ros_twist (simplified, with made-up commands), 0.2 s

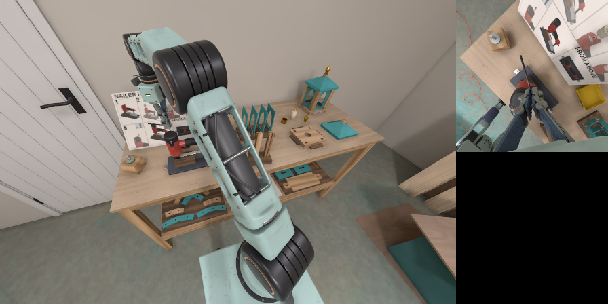R 591 202 226, 0 0 -100, 91 -42 1, 3. Base. Camera -4 111 617, 66 -20 -72, -30 -96 0

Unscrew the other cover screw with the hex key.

twist: {linear: {x: -0.005, y: -0.001, z: 0.000}, angular: {x: 0.00, y: -0.01, z: 2.06}}
gripper: {position: 0.000}
cmd_vel: {linear: {x: 0.000, y: 0.000}, angular: {z: 0.00}}
